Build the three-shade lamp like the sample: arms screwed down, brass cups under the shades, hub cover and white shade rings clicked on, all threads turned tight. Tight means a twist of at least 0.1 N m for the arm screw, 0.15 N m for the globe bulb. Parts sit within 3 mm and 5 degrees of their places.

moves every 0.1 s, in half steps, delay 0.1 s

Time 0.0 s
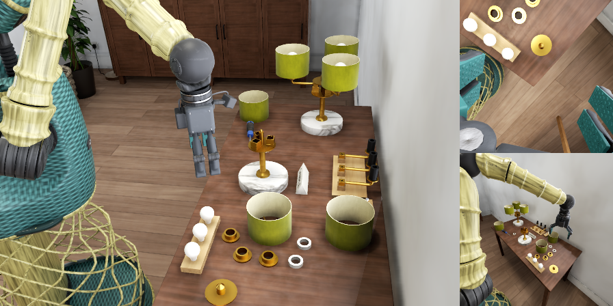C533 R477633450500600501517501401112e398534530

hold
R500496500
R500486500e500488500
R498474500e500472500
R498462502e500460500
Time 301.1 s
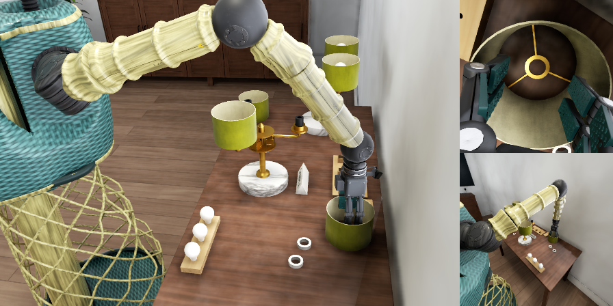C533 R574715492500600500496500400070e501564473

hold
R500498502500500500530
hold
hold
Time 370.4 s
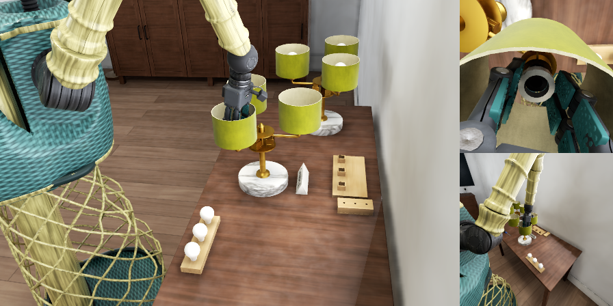C533 R494664543485599509447500415039e460505491

R496504502488500480500
R496504504488500482500
R500502500492500488500
hold
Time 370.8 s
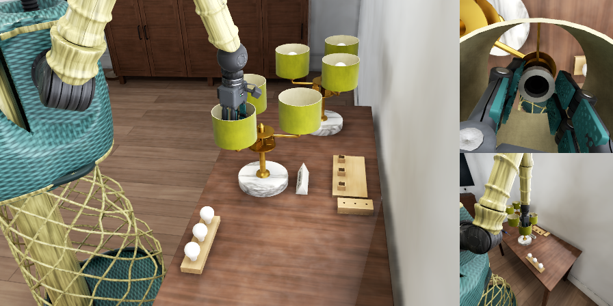C533 R493665544498600501447500415039e455499510

hold
R500500500
R500502500
R500510500
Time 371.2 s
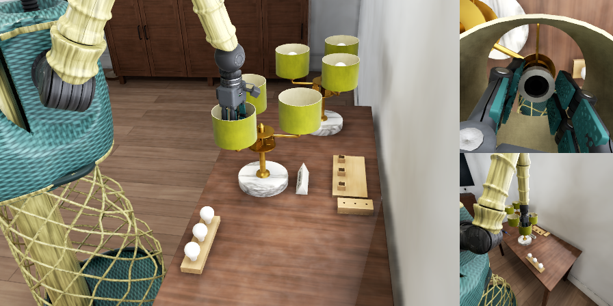C533 R493665543500600500447500415039e454498513

R498518500
R500524500
R500524500
R500522500
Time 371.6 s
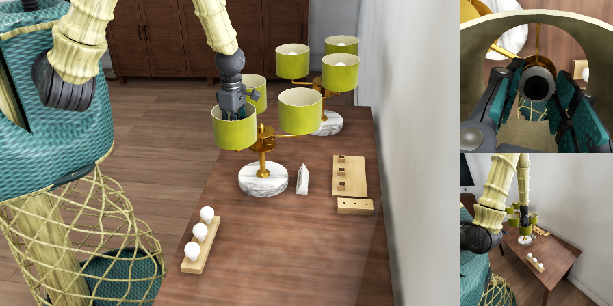C533 R493669543500600500447500415039e457500516

R500522500
R500524500
R500520500
R500508500
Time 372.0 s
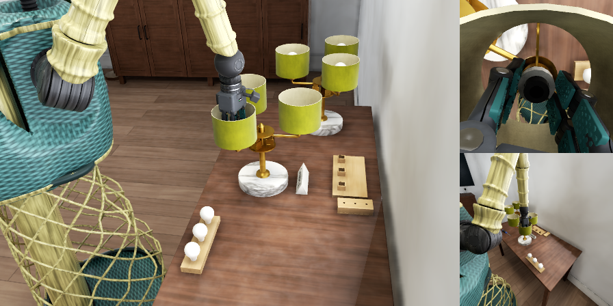C533 R493670543500600500447500416039e458501517

R500498500
R500492500e496496486
R500490500
hold
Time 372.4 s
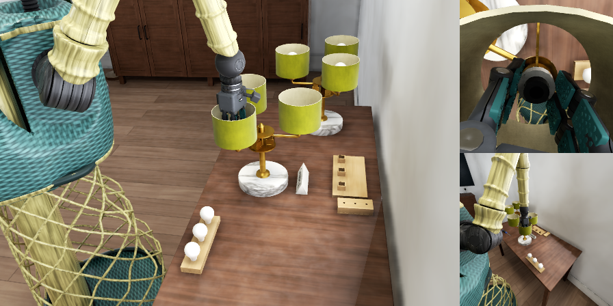C533 R493670543500600500447500415038e457501516

hold
R500490500500500500511
hold
hold
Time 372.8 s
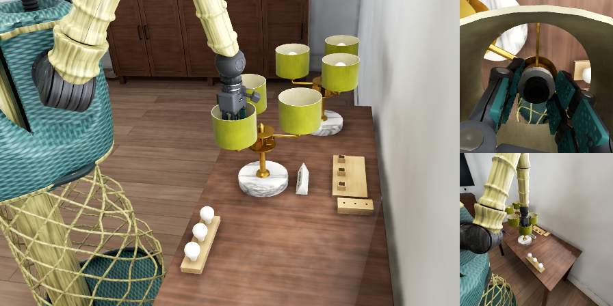C533 R493670543499600500447499415042e457501516

hold
R500494502
R498478502
R498452500
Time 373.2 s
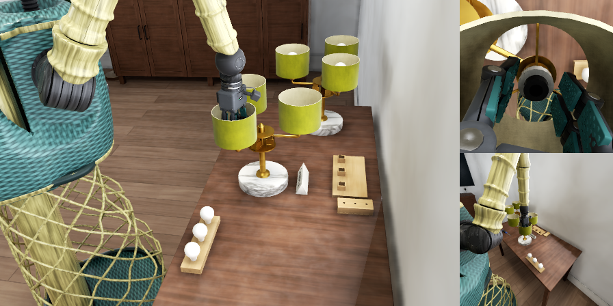C533 R494668543500600500447500415050e456500515

R498426500
R500410500e428462438
R500404500e424466434
R500418500e436474448
